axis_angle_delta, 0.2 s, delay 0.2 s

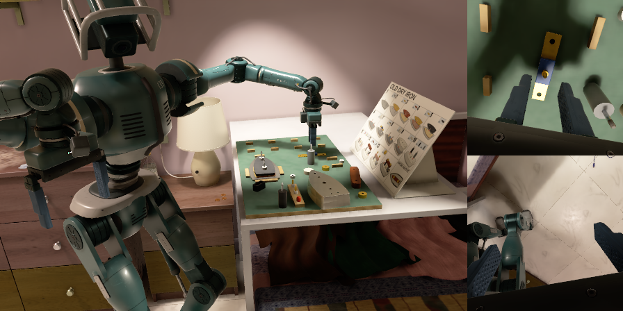R 307 -370 275, 0 0 -100, 0 -100 0, 110. L 344 595 76, 0 0 -100, 53 -85 0, 33. Base. Camera 901 -714 603, -53 76 -38, 83 56 -6

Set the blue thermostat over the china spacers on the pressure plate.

right position: 0.0 0.0 0.0
left position: 0.0 0.0 -2.5
base: 0.0 0.0 0.0
